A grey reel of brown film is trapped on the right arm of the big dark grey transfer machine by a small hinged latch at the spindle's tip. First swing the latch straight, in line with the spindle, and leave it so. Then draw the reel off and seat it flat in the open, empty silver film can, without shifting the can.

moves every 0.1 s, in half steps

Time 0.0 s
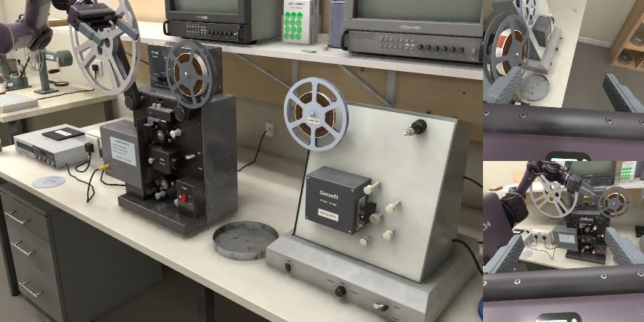C521 R352522468533508594594503466110e257552416 L425538566574550455448501415110e336541649

R497498501 L497498501500500500460
L508498501505500498460
L523496501510500496460
L541496500518500494500
L554496501524500490460
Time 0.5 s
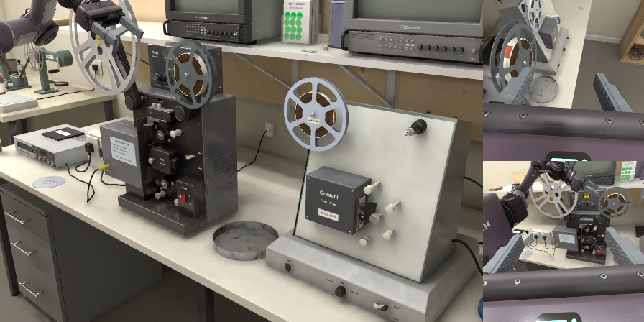C521 R352522468533508594594503466110e258552416 L432538566576552460448511415076e342537649

L558498500527498483460
R496500500 L554500501528496479460
L546502500529494477470
L540504497527494477500
L536506496527494477500
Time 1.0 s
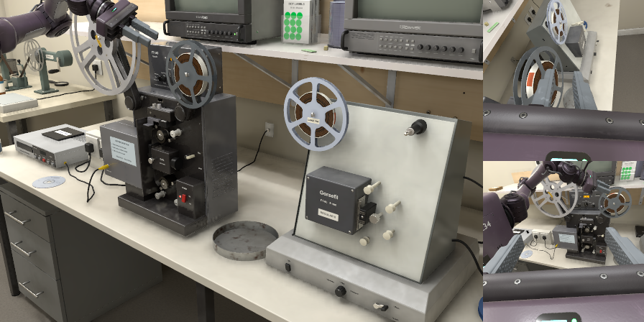C521 R352522468533508594594503466110e257552416 L446539566586544476456543421024e354530646

L534508497528494475500
L529512497526494474500
L525516497525492476500
L523520497525492476500e527500487
L521522496526492474500e526500489
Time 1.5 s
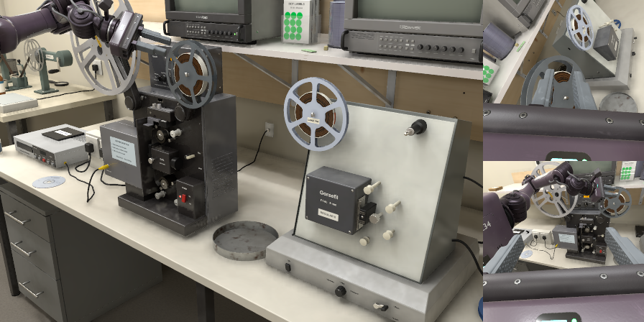C521 R352522468533508594594503466110e257552416 L455544564596527492475570433024e361528643

L516524498526492474500
L512526498525492476500
L506522500521490481500
L501516503514492486500
L498510499509496489500
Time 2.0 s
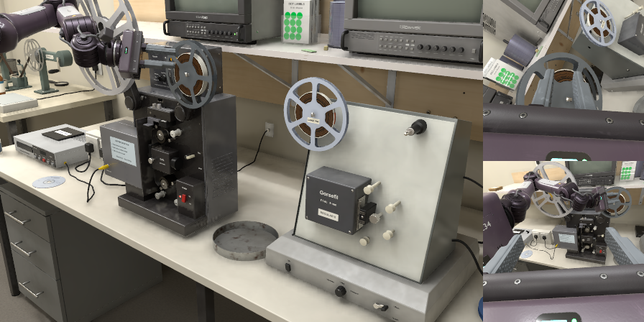C521 R352522468533508594594503466110e257552416 L458550564599511503492584446024e364524640

L497506501508496490500
L499506502510494491500
L500506504510494491500
L498508504509494493500
L498508504509492493500
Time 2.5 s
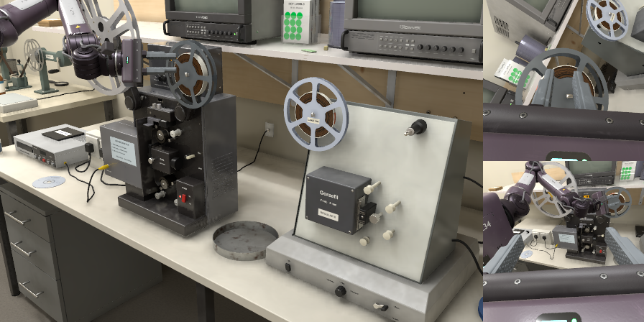C521 R352522468533508594594503466110e257552416 L459553565600503509501589455024e369511633

L499510502509492493500
L499512502510492491500
L500516504513490490500
L502522510519484491500
L502524512521478491500
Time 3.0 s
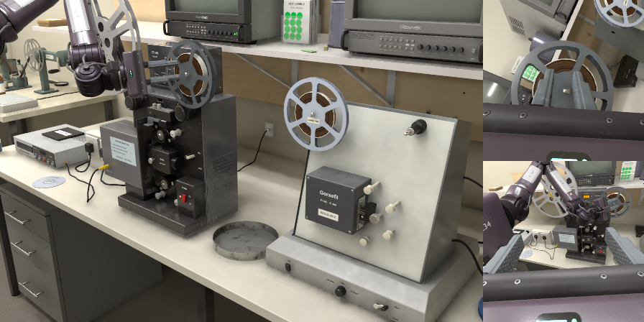C521 R352522468533508594594503466110e257552416 L460557566598493519513594467024e380501618

L501520513518478492500
L501516513513482495500
L500510511510486498500
L497504507505490498500
L497500503503496499500
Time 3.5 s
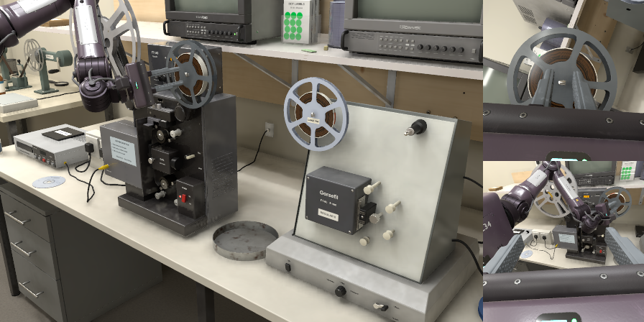C521 R352522468533508594594503466110e257552416 L461562569593486533521596481024e388509614

L496498500
hold
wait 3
L496496500
hold
L495496502
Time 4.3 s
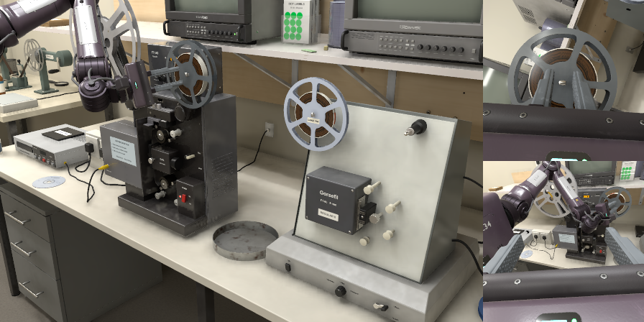C521 R352522468533508594594503466110e257552416 L460562568593486533521596481024e388509614

hold
hold
L502498505
L507500509
L512500514
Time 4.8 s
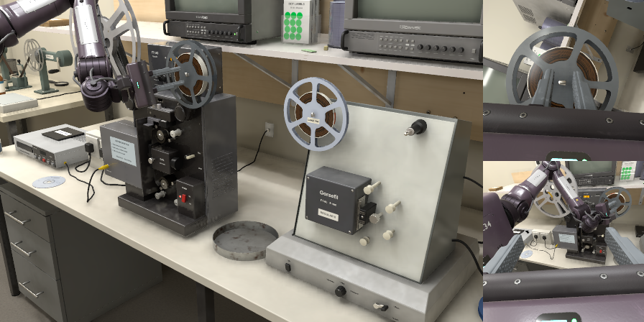C521 R352522468533508594594503466110e257552416 L462562570593486533521596481024e387508614

L513498516
L510498517
L505498513
L503498508
L501500503
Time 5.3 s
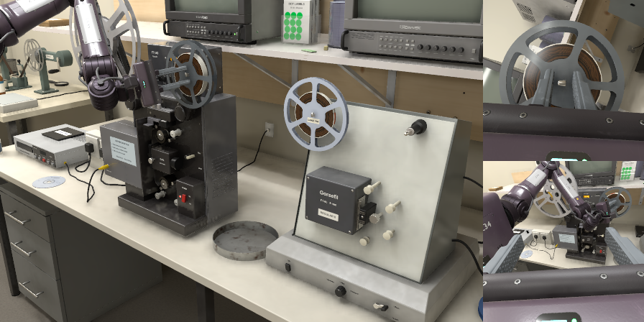C521 R352522468533508594594503466110e257552416 L465562573593486533521596481024e386507615

L499502502
L500504500
L498506499
L498506499
L494506498
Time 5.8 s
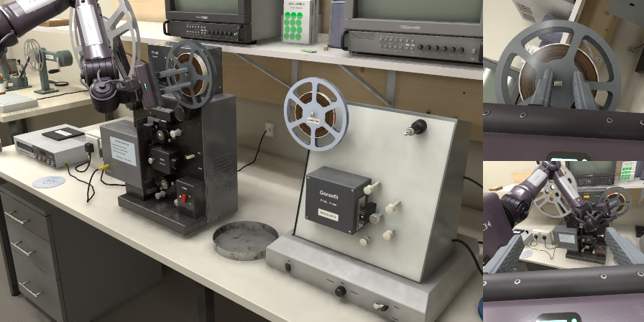C521 R351522468533508594594503466110e257552416 L465563573593485534522596481026e388508614

L493506495
L493508495
L495510496
L493510495
L494512493
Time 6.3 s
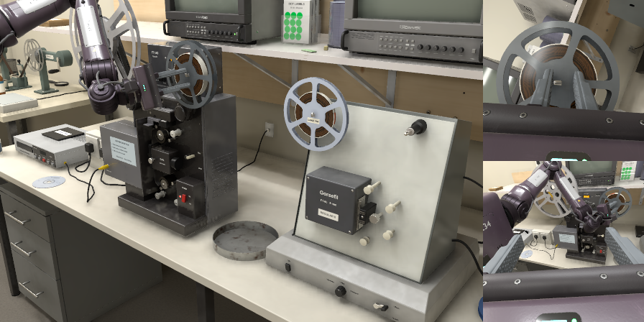C521 R351522468533508594594503466110e257552416 L464564572593484534523596482027e389508613

L496514494
L500514500
L498506499e505502493
L494502498
L488498493
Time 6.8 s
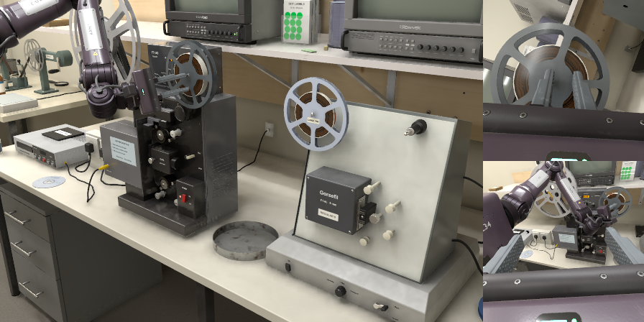C521 R352522468533508594594503466110e257552416 L464566570593486534521596481024e390509611

L483496489
hold
hold
hold
hold
L491496505507504505500
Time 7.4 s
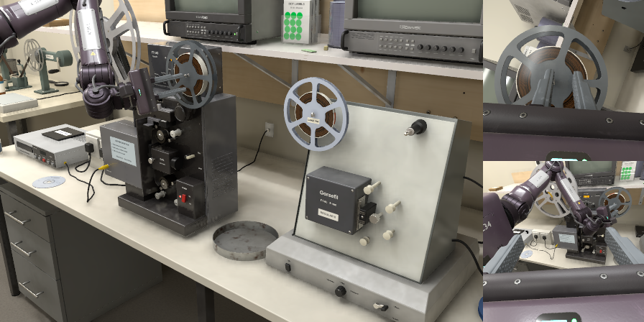C521 R352522468533508594594503466110e257552416 L462566568593486533521596481024e390510611

L484492508513510510500
L476486510519514517500
L475484513522516520500
L475484518524516521500
L481484520523512523500
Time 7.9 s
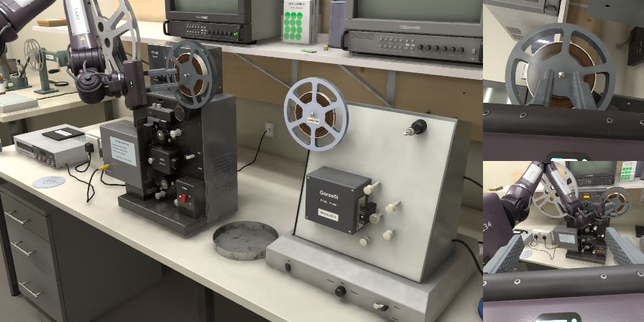C521 R351522468533508594594503466110e257552416 L457563572598496519504600497024e379497616

L488484519519508521500
L491486516516508518500
L495486513515506517500e449550570
L495486511513504516500
L494486508511504515500
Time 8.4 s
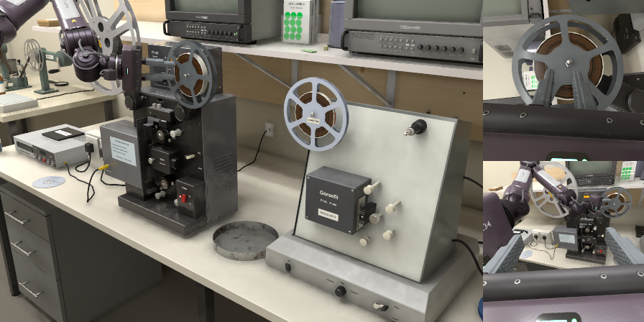C521 R352522468533508594594503466110e257552416 L456560576598512513487598514024e362506635

L492486508511504515500
L492486508512502518500
L489482511517502522500e520552508
L488480514520502526500e523526497
L487484516520502526500e525516493
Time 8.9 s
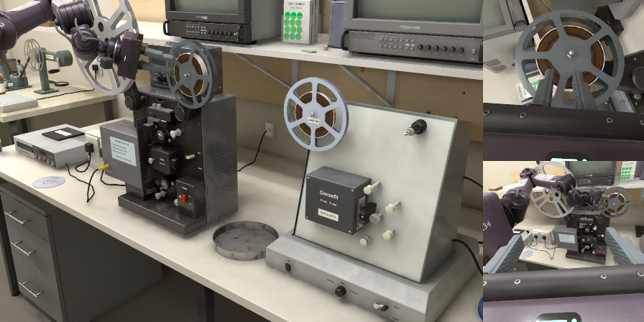C521 R352522468533508594594503466110e257552416 L454556578595529512469591528024e361519641

L486486512519502523500e526508489
L488492508515502517500e525502487
L493496506510500513500e517494490
L502498510506500507500e502488496
L508498516e488486502
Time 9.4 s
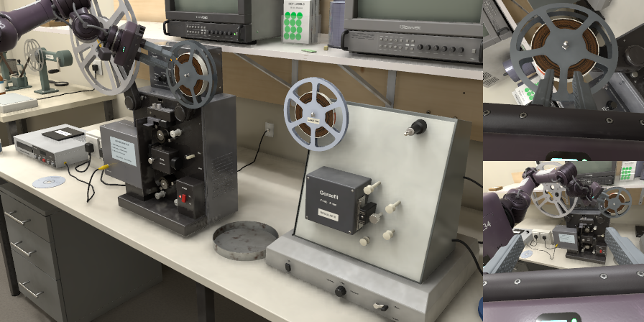C521 R352522468533508594594503466110e257552416 L452554580590541515456581539024e364518639

L509498519e484482502
L510496517e484482502
L509498515
L506498511
L504498506
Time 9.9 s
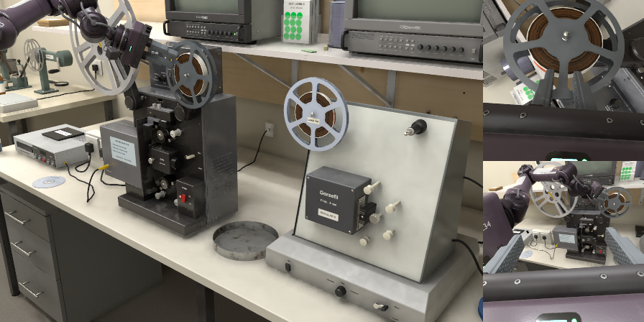C521 R352522468533508594594503466110e257552416 L455554584590541515456581539024e359515640

L502498505
hold
hold
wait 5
L495498502500500500476
hold
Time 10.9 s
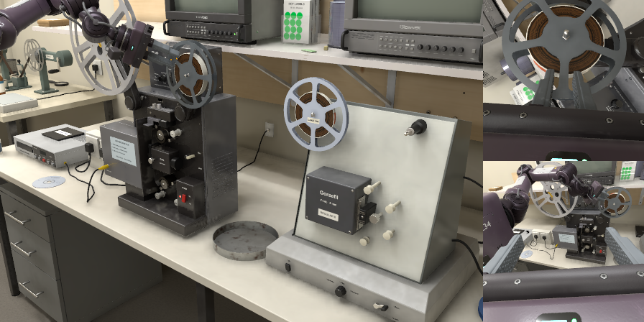C521 R352522468533508594594503466110e257552416 L456554585590541515456581539024e358514640

hold
L496496500
hold
L496498500
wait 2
L493498497
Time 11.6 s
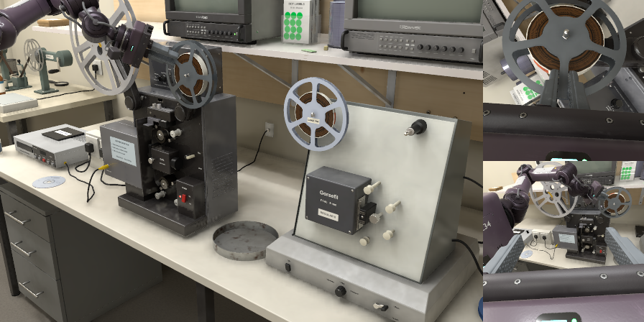C521 R352522468533508594594503466110e257552416 L456554585590541515456581539013e358514640

L489498495
L486498492
L484498487
L479496483
L476498479e524500488
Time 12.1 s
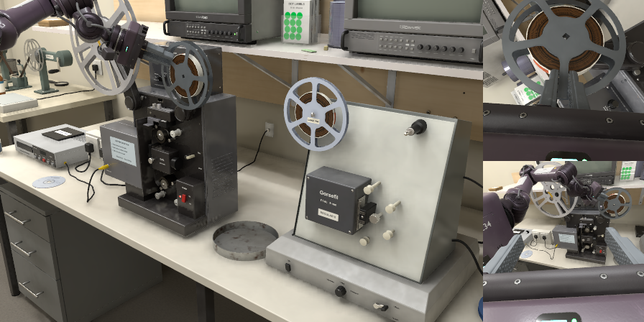C521 R352522468533508594594503466110e257552416 L453554582590541515456581539013e361515639

L473498476e529492482
L472498473498500499500e533490479
L479502478492498499500e522486483
L487506484484496498500e511482485
L491516481477492499500e518486482
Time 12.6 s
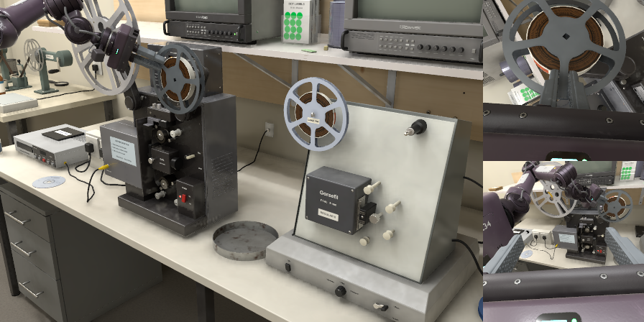C521 R352522468533508594594503466110e257552416 L448556575589543514455584531013e366511635

L493526475472490499500e528492479
L497542466470490498500e543500470
L502554458467488497500e558516466
L509566458465488496500e563554474
L511570463465488496500
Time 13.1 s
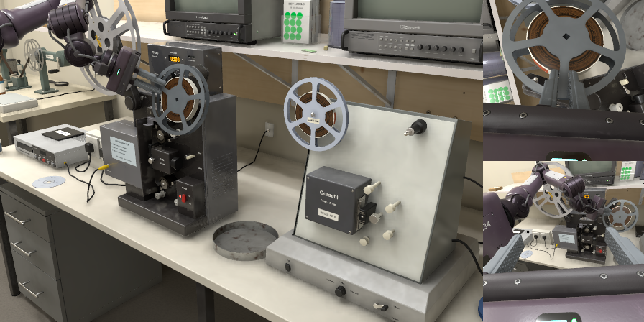C521 R352522468533508594594503466110e257552416 L450571565589545510455589499013e378515628

L514572471467486497500
L515570480468484498500
L513558490474482500500
L511546489478482500500e510626480
L509544484481484499500e512574470
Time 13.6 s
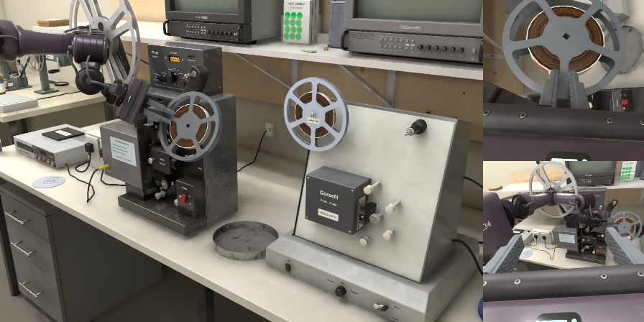C521 R352522468533508594594503466110e257552416 L455589560587548513458585469013e385548626

L512544481478480500500e519552465
L515554485476476501500e514560462
L517556490476474501500
L519558495475474503500
L520556498473474502500
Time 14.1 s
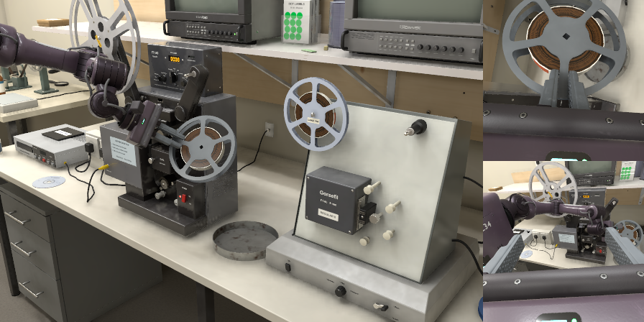C521 R352522468533508594594503466110e257552416 L461605557581554522467574442013e388562617

L522556500473474502500
L523556501474474500500
L525554502474476500500
L526556504472476499500
L528556505473476497500
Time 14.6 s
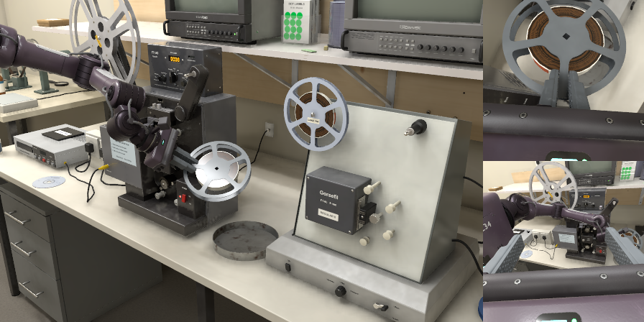C521 R352522468533508594594503466110e257552416 L468621557575561527481558421013e388566614

L529558508473476497500
L529558508471476497500
L529558508472476495500
L531558509472476495500
L531560509472476495500
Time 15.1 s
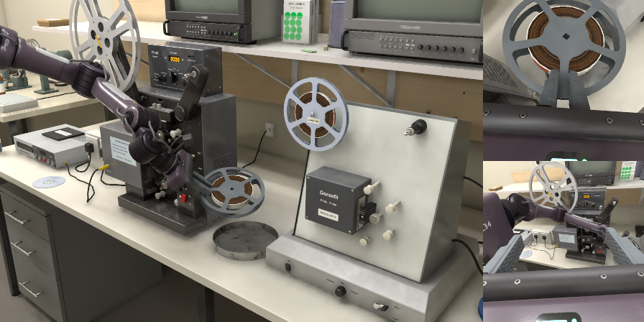C521 R352522468533508594594503466110e257552416 L477639559569567528503536407013e388571610

L531562509473476493500
L528562510471478492500
L525562508471480492500
L519554506474482494500
L512544503479486493500
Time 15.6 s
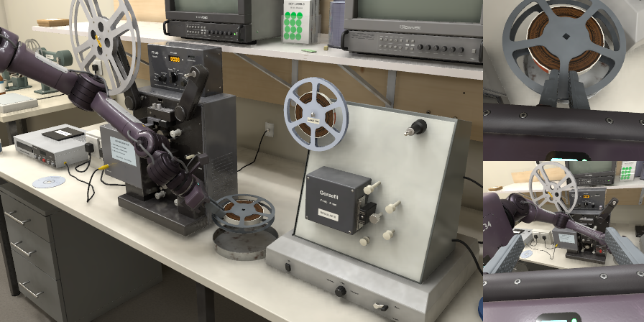C521 R352522468533508594594503466110e257552416 L485658562566571524526508404013e388578602

L506532500483490493500
L502522501487492495500
L498508499
hold
hold
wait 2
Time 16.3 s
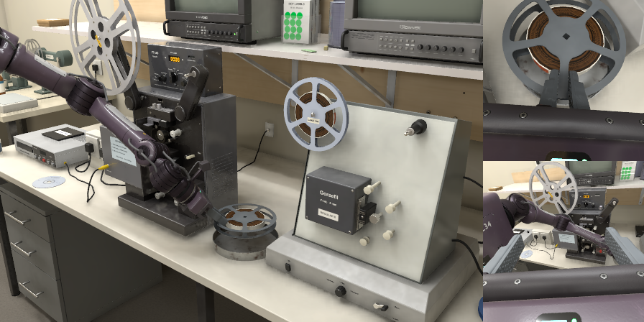C521 R352522468533508594594503466110e257552416 L486663561567571522530500405013e387581600

L500494500
hold
hold
hold
L496502498
L494512498
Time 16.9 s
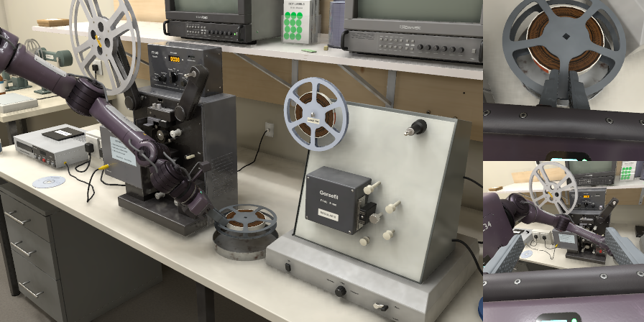C521 R352522468533508594594503466110e257552416 L487663561567571522530500405013e387581599

L495520496499498497500
L496524498
L496520498
L496516498
L496516500
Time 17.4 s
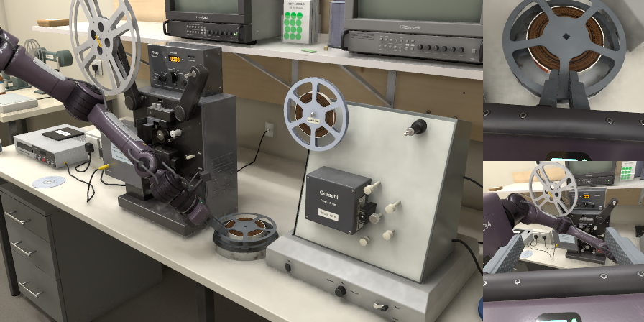C521 R352522468533508594594503466110e257552416 L486670561567571522531500405013e387584595

L496518500
L497518501
L497518501
L496516498
L496514500
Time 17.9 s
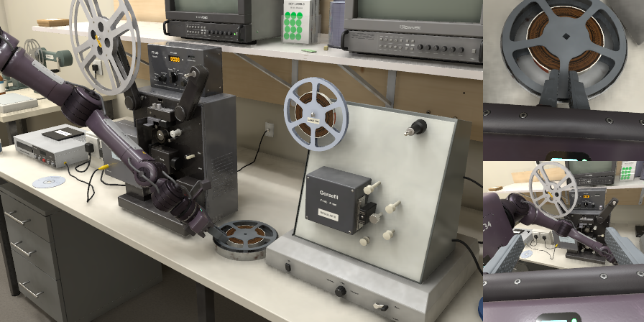C521 R352522468533508594594503466110e257552416 L486676561567571522531500405013e387586590

L496510500
L497506501
L497502501
L496500498
hold
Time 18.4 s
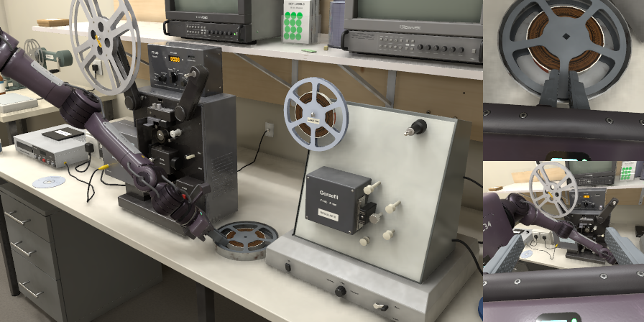C521 R352522468533508594594503466110e257552416 L486679561568570522531499405013e386587588

hold
L496498500
hold
hold
hold
L496498500500500500510
L497498501500500500504
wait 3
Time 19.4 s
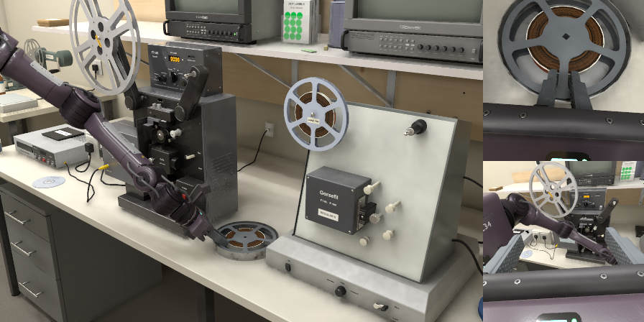C521 R352522468533508594594503466110e257552416 L486679561567570522531499405017e386587587

L497498501
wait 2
L497482501500500500540
L497466501500500500540
L496450500500500500540
L490440498500500500540
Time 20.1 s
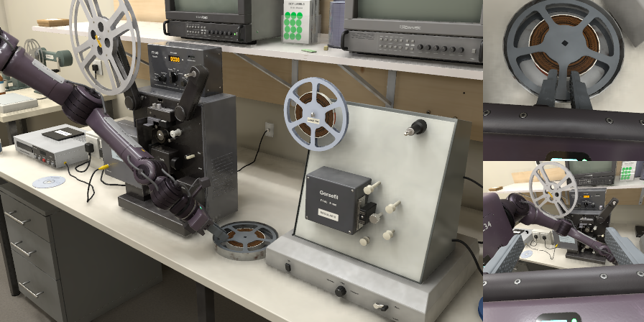C521 R352522468533508594594503466110e257552416 L486673561567571522531500405017e387585593

L482434497500500500540
L473434493500500500540
L463436489500500500540
L460440488500500500540
L462452488500500500540
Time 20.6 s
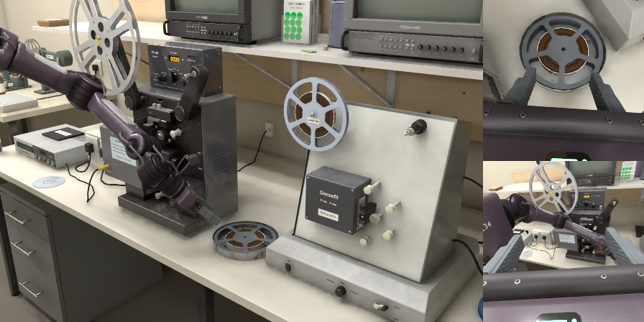C521 R352522468533508594594503466110e257552416 L480657559567571522531500405072e385579606

L467466491500500500531
L480482496e491506505
hold
hold
hold
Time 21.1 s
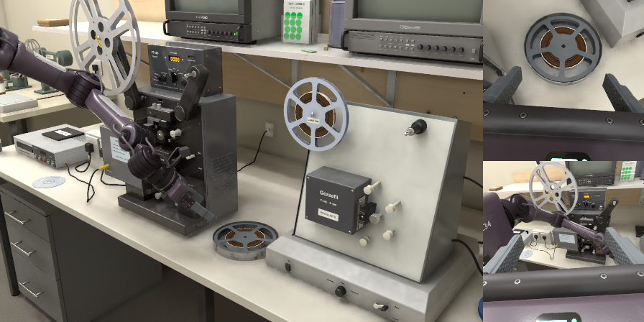C521 R352522468533508594594503466110e257552416 L474652557567571522531500405110e384578609

hold
hold
L496500500
hold
L498500499
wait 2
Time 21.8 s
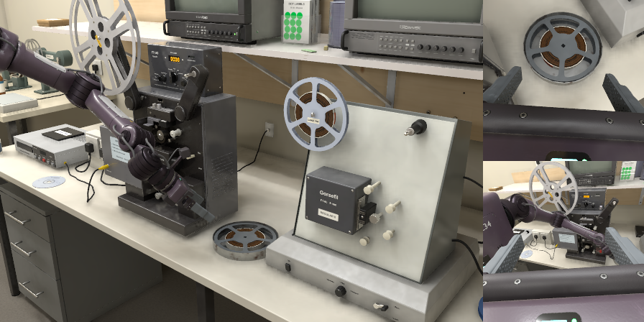C521 R352522468533508594594503466110e257552416 L474652557567571522531500405110e384578609

hold
hold
hold
hold
hold
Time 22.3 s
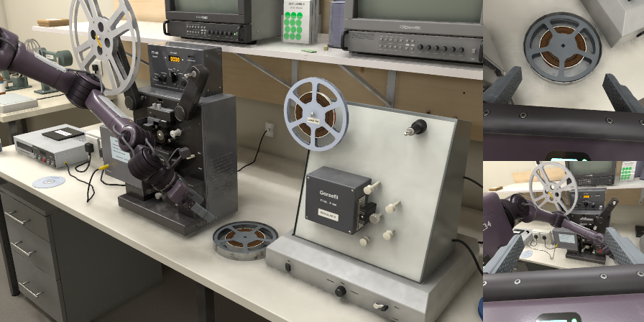C521 R352522468533508594594503466110e257552416 L474652557567571522531500405110e384578609

hold
hold
hold
hold
hold
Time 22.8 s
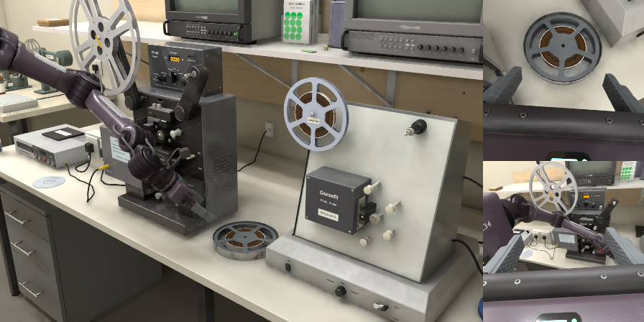C521 R352522468533508594594503466110e257552416 L474652557567571522531500405110e384578609

done
